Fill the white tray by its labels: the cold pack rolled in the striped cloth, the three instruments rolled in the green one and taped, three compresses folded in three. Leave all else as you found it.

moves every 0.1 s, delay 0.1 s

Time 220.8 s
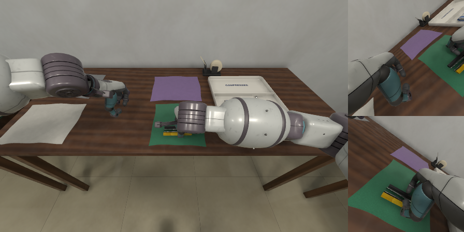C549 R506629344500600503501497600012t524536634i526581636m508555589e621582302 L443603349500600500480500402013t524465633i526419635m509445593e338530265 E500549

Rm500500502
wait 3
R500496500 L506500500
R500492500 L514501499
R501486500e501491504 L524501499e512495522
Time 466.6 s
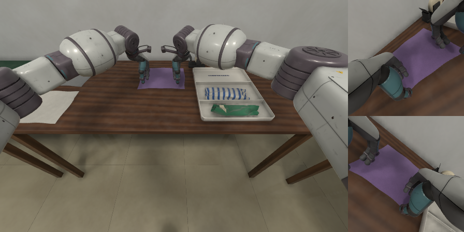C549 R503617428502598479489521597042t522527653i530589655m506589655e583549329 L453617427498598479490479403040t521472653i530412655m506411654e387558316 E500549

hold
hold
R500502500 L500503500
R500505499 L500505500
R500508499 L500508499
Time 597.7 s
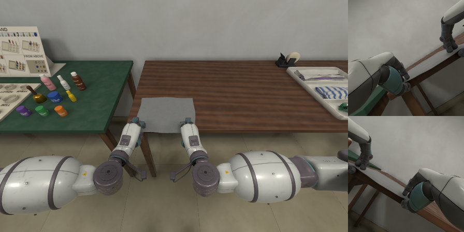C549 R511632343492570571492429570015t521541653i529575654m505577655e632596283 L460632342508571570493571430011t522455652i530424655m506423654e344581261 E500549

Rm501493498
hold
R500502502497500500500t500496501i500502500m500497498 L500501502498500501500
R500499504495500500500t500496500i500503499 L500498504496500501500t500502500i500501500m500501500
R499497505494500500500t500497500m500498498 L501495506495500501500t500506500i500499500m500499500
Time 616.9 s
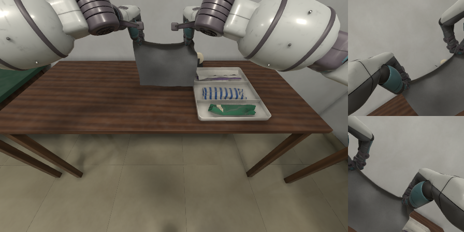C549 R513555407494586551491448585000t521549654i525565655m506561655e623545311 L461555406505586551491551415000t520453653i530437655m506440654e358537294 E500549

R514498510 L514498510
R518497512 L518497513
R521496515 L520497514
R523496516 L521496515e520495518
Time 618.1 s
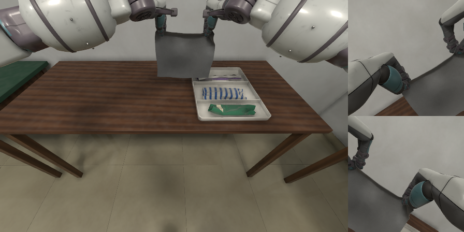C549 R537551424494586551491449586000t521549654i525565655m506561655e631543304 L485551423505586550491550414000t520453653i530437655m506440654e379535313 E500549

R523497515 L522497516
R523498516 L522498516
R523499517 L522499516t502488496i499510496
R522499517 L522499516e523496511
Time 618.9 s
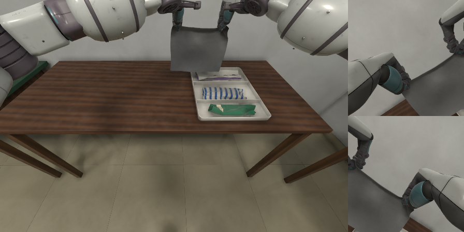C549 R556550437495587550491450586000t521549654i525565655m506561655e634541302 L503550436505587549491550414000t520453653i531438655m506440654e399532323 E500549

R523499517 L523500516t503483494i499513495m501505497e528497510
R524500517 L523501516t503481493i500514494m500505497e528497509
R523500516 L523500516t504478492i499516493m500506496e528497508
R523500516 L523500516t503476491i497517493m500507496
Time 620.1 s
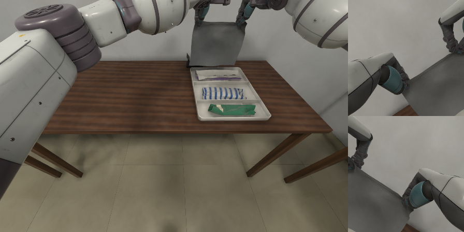C549 R584550458494587550490450586000t521549654i525565655m506561655e631540304 L532551457505587549491550414000t519453653i528439654m505442653e436531332 E500549

R521502515 L521502515
R520502515 L520502515
R519506515 L518506514
R517510513e493500506 L515510513
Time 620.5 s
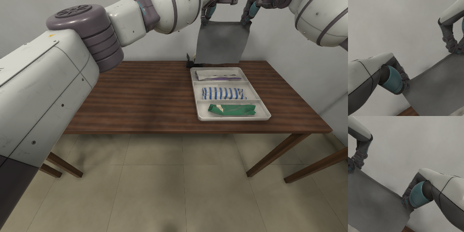C549 R593551464494587549490450586000t521549654i525565655m506561655e628540307 L540552463505587549491549414000t519453653i528439654m505442653e450531333 E500549

R512511510 L512511510
R508508507 L508508507
R504504503 L503504504
R501501501501501499500 Lt504483494i501513495m501504498
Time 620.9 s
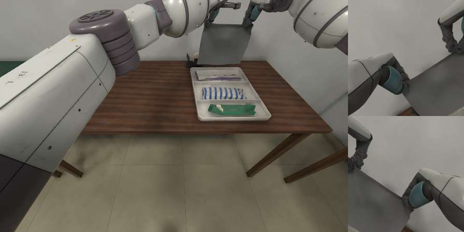C549 R597555468494587550490450586000t521549654i525565655m506561655e625540308 L545556467505587549491550414000t519453653i528439654m505442653e461533332 E500549

Lt503489497i501508497m501502500
hold
R501500500
hold
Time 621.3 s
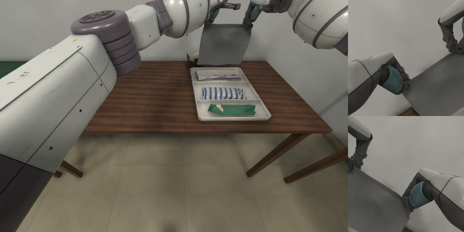C549 R597555468495586550491449586000t521549654i525565655m506561655e626540309 L545556467505587550491550414000t520454653i529439654m506441654e461533332 E500549

R501500500 L501500500
R501499499
hold
hold
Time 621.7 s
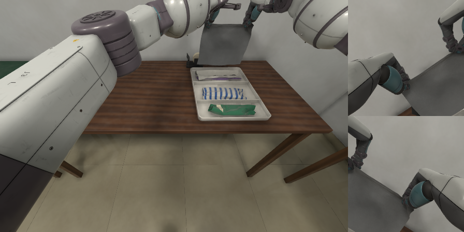C549 R598555468495586550491449586000t521549654i525565655m506561655e626540309 L545556467505587550491550414000t520454653i529439654m506441654e462533332 E500549

hold
L500500500
hold
hold
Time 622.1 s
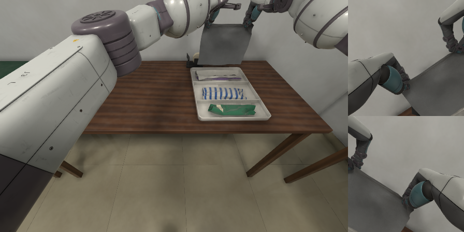C549 R598555468495586550491449586000t521549654i525565655m506561655e626540308 L545556467505587550491550414000t520454653i529439654m506441654e462533332 E500549

R501500500
hold
hold
hold
hold
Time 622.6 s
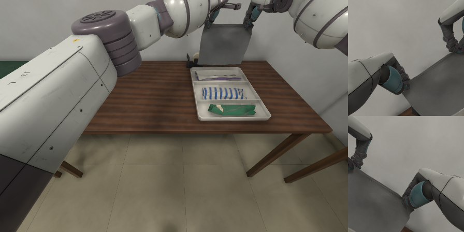C549 R598555468495586550491449586000t521549654i525565655m506561655e626540308 L545556467505587550491550414000t520454653i529439654m506441654e462533332 E500549

R500500500
hold
hold
hold
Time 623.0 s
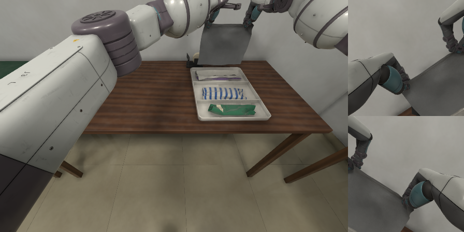C549 R598555468495586550491449586000t521549654i525565655m506561655e626540309 L545556467505587550491550414000t520454653i529439654m506441654e462533332 E500549

hold
hold
R500502502 L499501502
R499503504 L498503504
R498506506 L498506506
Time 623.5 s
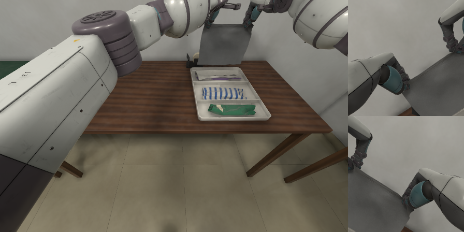C549 R598555468495586550491449586000t521549654i525565655m506561655e625540309 L545556467505587550491550414000t520454653i529439654m506441654e462533332 E500549

R498507507 L497508506
R498509506 L497509505
R498509503 L498509503
R499509499 L499509500
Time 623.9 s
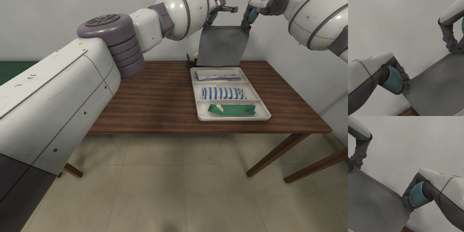C549 R597559471495586550491450586000t521549654i525565655m506561655e623542311 L544559469505587550491550414000t520454653i529439654m506441654e464534332 E500549

R500508496500500500500 L499509496
R501507493 L500508493
R500506491 L499506491e486500502
R500504489 L500503489t503487496i500509497
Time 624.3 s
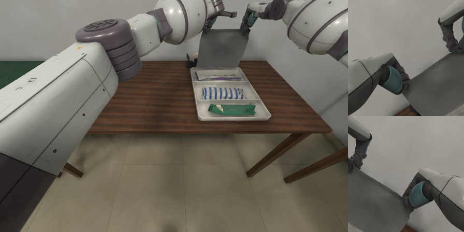C549 R597562470495586550491450586000t521549654i525565655m506561655e624543309 L544562468505587550491550414000t520454653i529439654m506441654e461537332 E500549

R500503488 L499502488
R500502488e512497490 L500502488t503488496i500508497
R500504489e511498490 L500504489t503487496m501503498
R500504489e510501491 L500504490t502489497
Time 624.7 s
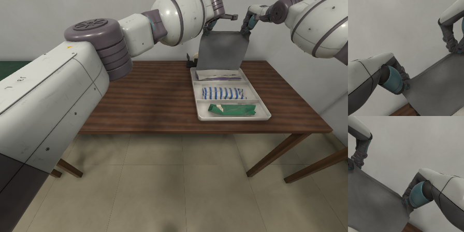C549 R597563464495586550491449586000t521549654i525565655m506561655e629544306 L544563463505586550491550414000t520453653i531439655m506440654e455537333 E500549

R500507490 L500506490
R501506491 L500507490
R500507491 L500507491
R500507491 L499507492
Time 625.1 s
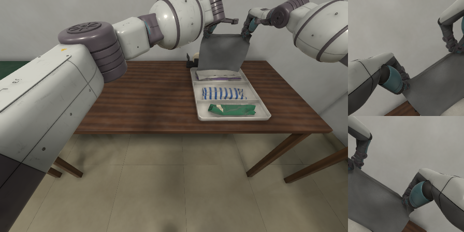C549 R597565461495586550491449586000t521549654i525565655m506561655e633545302 L544566459505586550491550414000t520453653i531438655m506440654e451538333 E500549

R500508491 L500507491
R500508491 L500508491
R500508492 L500508492
R500508492 L499509493
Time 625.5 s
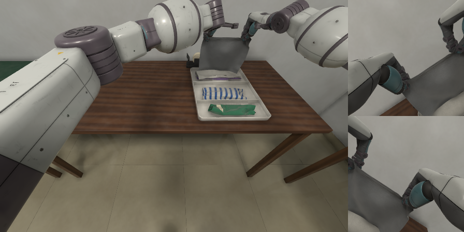C549 R597569457495586550491449586000t521549654i525565655m506561655e636547299 L544569455505586550491550414000t520453653i531438655m506440654e448540333 E500549

R500509492 L499509493
R500510492 L500509492
R500509493 L500509492
R500509493 L500509493e495501500
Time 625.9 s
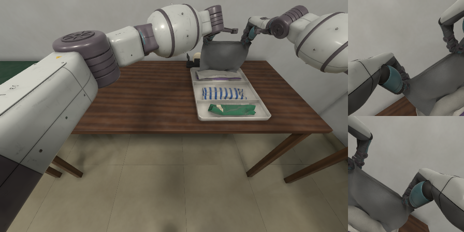C549 R597572453495586550491449586000t521549654i525565655m506561655e638549296 L544573452505586550491550414000t520453653i531438655m506440654e445543333 E500549

R500509493 L499509494
R500510493 L500509493
R501509493 L500510493
R500509494 L500509494
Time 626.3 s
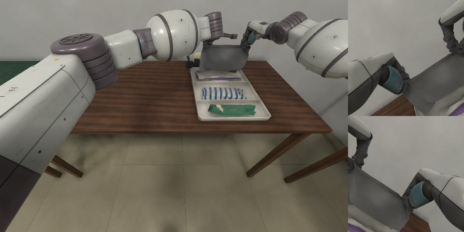C549 R597576451495586550491449586000t521549654i525565655m506561655e640551294 L544576450505586550491550414000t520453653i531438655m506440654e443544333 E500549

R500508495 L500508495
R500507496499500500500 L500507496
R500505497 L500505498
hold
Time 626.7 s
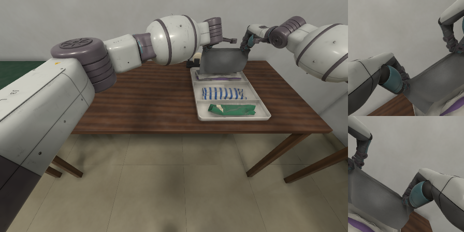C549 R597579449495587550491450586000t521549654i525565655m506561655e642553292 L544580447505586550491550414000t520453653i531438655m506440654e442546333 E500549

L500501499
hold
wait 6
R499501498 L500501498
R499502496 L500502496
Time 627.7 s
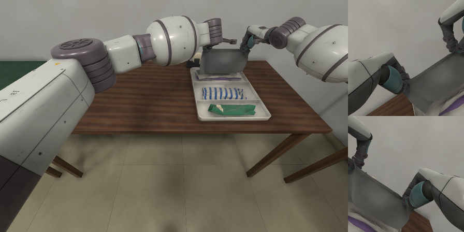C549 R597580448495587550491450586000t521549654i525565655m506561655e642553292 L544580447505587550491550414000t520453653i531438655m506440654e441547333 E500549

R500505494 L499505494
R501506494 L499506494
R500509496e503501496 L500509496
R500511499e501501499 L500510499
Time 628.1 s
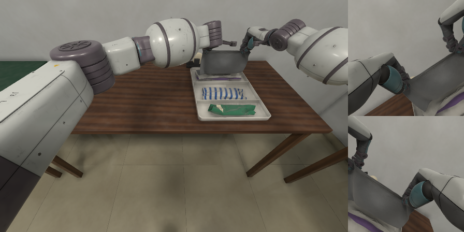C549 R597581447495587550491450586000t521549654i525565655m506561655e643554290 L544581445505587550491550414000t520453653i531438655m506440654e440548333 E500549

R500512502 L500511502
R500510505 L500510506e503501500
R500509507 L500509508
R500508509 L500508508
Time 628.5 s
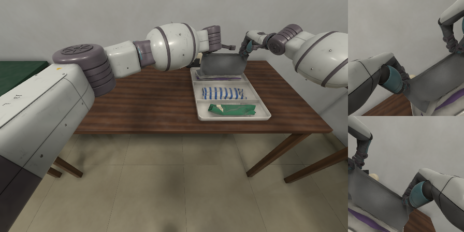C549 R597585447495587550491450586000t521549654i525565655m506561655e643555290 L544586445505587550491550414000t520453653i531438655m506440654e441549332 E500549

R500508509 L500508508
R500507509 L500507509
R500507509 L500507510
R500506510 L500507509
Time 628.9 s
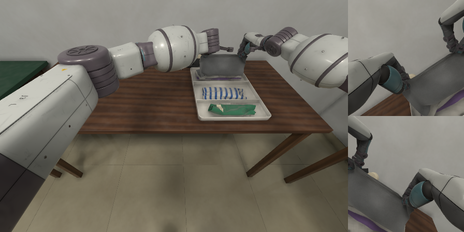C549 R597589450495587550491450586000t521549654i525565655m506561655e640556293 L544589449505587550491550414000t520453653i531438655m506440654e443551332 E500549

R501507510 L500507509
R500506510 L500506510
R500506510 L500506511
R500505511 L500506511
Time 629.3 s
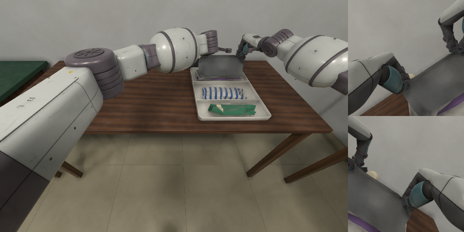C549 R597591454495587550491450586000t521549654i525565655m506561655e637557296 L544592453505587550491550414000t520453653i531438655m506440654e446552332 E500549

R501506511 L500506510
R500506511 L500505510
R500506510e492498508 L500506510e510499499
R500505510 L500506510
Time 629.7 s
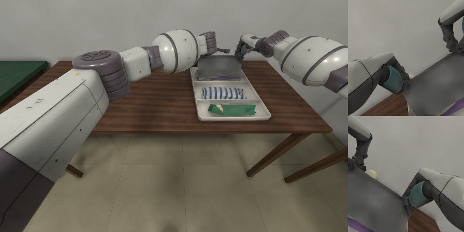C549 R596594459495587549491450586000t521549654i525565655m506561655e633557300 L544594457505587550491550414000t520453653i531438655m506440654e450554332 E500549

R500505510 L500506510
R500508510 L500507510
R501507510 L500507510
R500507510 L500507509
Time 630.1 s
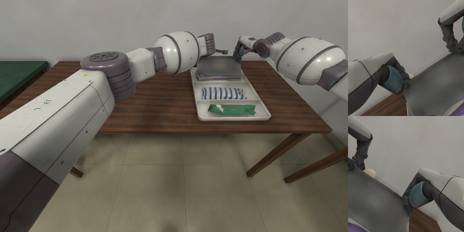C549 R596597463495587550491450586000t521549654i525565655m506561655e630557303 L544597462505587550491550414000t520453653i531438655m506440654e455554332 E500549

R500507509 L499507509
R501507508 L500507508
R500507507 L500507507
R500507507 L500507507
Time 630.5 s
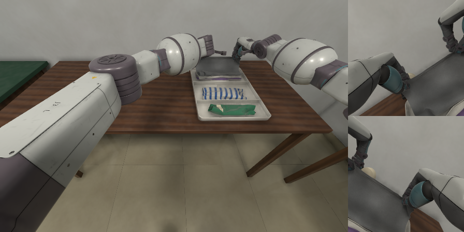C549 R597600467495587550491450586000t521549654i525565655m506561655e626558306 L544600465505587549491550414000t520453653i531438655m506440654e460556331 E500549

R501506505 L500506505
R500505504 L501504503
L500502502
hold
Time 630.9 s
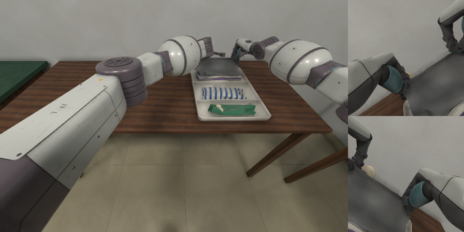C549 R597602469495587549491450586000t521549654i525565655m506561655e623559308 L544603467505587549491550414000t520453653i531438655m506440654e463557330 E500549

L499500500
hold
hold
L500499501
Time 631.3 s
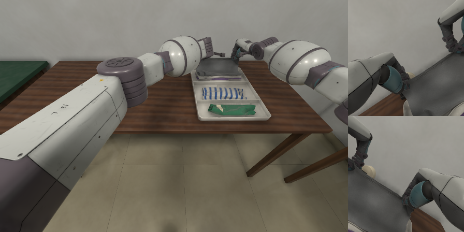C549 R596602469495587550491450586000t521549654i525565655m506561655e623559309 L544603468505587550491550414000t520453653i531438655m506440654e463557330 E500549

L500498502
R500499501 L500497503
R500498502 L500497503
R500498502 L500496504
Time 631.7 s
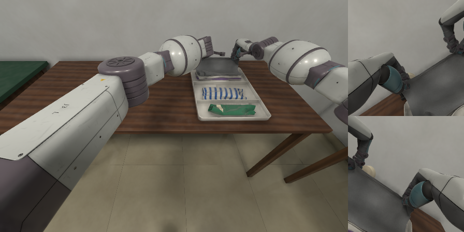C549 R596602470495587550491450586000t521549654i525565655m506561655e623559309 L544602469505587550491550414000t520453653i531438655m506440654e464557330 E500549

R500498502 L500496504
L501496503
L501497502
hold
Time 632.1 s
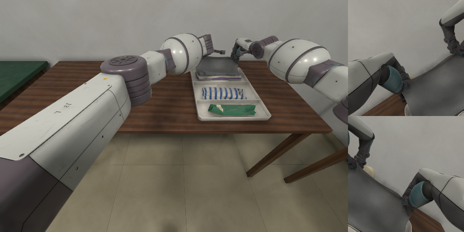C549 R596601470495587550491450586000t521549654i525565655m506561655e622559309 L544600470505587550491550414000t520453653i531438655m506440654e467556330 E500549

hold
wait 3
R500501500 L500502499
R500502499501500500500 L500504498
R500505498 L499506497501500500500
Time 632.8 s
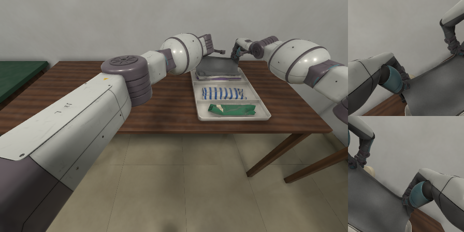C549 R596602470495587550491450586000t521549654i525565655m506561655e622559309 L544601470505587550491550414000t520453653i531438655m506440654e467556330 E500549

R501507497 L499508496
R500508496501500501500 L500509495501500500500
R500507495 L500509494501500500500
R500507494501500500500 L500508492e489503501
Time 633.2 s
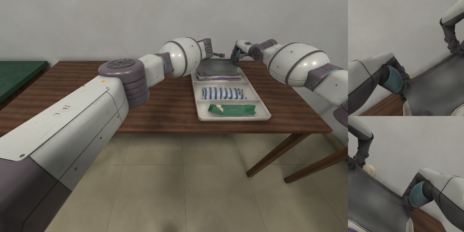C549 R596604469495586551491449586000t521549654i525565655m506561655e623561308 L544603469505586551491551414000t520453653i531438655m506440654e464558330 E500549

R500506494501500500500 L500508492501500500500e489502501
R499508492501500500500 L500507492
R500507492502500500500 L500508491501500500500
R501507491 L500507491
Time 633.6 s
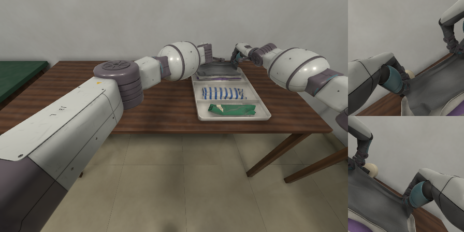C549 R596607466495585552491447585000t521549654i525565655m506561655e626564305 L544607465505585552491552415000t520453653i531438655m506440654e460559330 E500549

R500507491e508504490 L499507491501500500500
R499506490501500500500 L500506490
R500506490501500500500 L500506490501500500500
R500507490501500501500 L500506490501500500500
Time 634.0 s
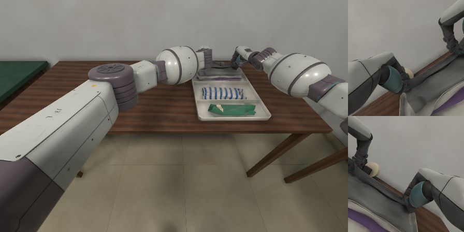C549 R596610462495584554491446584000t521549654i525565655m506561655e629567302 L544609461505584554491554416000t520453653i531438655m506440654e456562330 E500549

R500506490 L500507490501501500500
R500507490501499500500 L500507490501500499500
R500506490502499500500 L499506491501500499500
R500506490502500500500 L500506490502500500500
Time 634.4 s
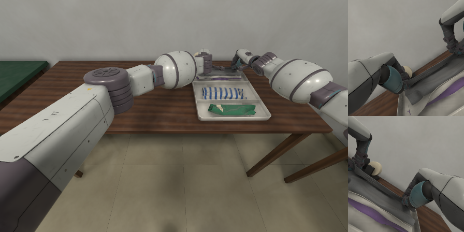C549 R597612458494583555491445583000t521549654i525565655m506561655e632571298 L544612457506583555492555417000t520453653i531439655m506440654e451564330 E500549

R500506491502500500500 L500506490502500500500e492503500
R500505492502500500500 L500507490502500500500
R500506492 L499505492
R500504493501500501500 L499505494501500500500
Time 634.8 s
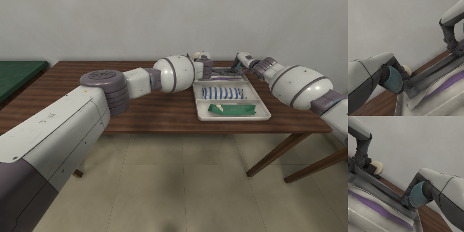C549 R596614455494582557491442581000t521548654i525565655m506561655e634576293 L544614453506582558492558419000t520453653i531439655m506440654e448566330 E500549

R500503495501500500500 L500503496
R501501498501500500500
hold
hold
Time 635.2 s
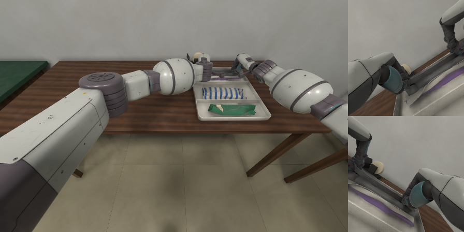C549 R597615453494581558491441580000t521548654i525565655m506561655e635579291 L544615451506581558492558419000t520453653i531439655m506440654e446568330 E500549

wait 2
R500500500t503525490i503482493m500493496 Lt502490497i498507498m500502499
Rt502513495i503492496m500501498 Lt502496498i499499499m500496499
Rt500499498i503505499m500509499 Lt501502499i499492500m500489500
Rt499494499i503508499m500512500 Lt502503500i500494499m500488500
Rt499492500i502507499m500511501 Lt502503501i500491499
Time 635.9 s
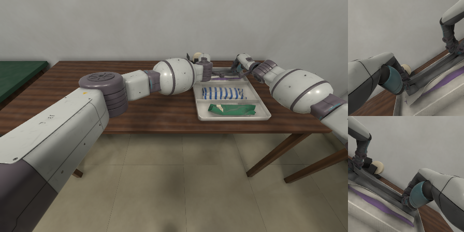C549 R597615453494581558491441580000t522549653i528568655m506564654e635578291 L544615451506581558492558419000t519454653i530437655m506436654e446568330 E500549

Lt501503501i500490500
Rt500498500i500502500m500501500 Li500494501
hold
Rt500497500i500503500m500503500 Lt500502500i500498500m500497500
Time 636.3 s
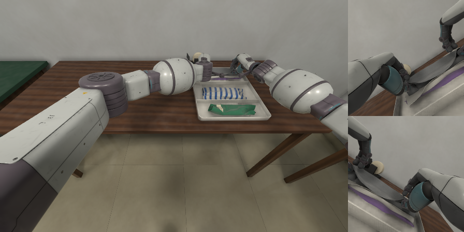C549 R597615453494581558491441580012t521542653i530574654m506575654e635578291 L544615451506581558492558419010t521457654i530427654m506427654e446568330 E500549

R499500501 L500499501t500504500i500497500m500496500
R499499502t500496500i500503500m500504500 L500499502t500503500i500498500m500497500
R500498503t500496500i500504500m500504500 L501498502t500505500i500495500m500496500
R500498502 L500498502t500502500i500498500m500498500
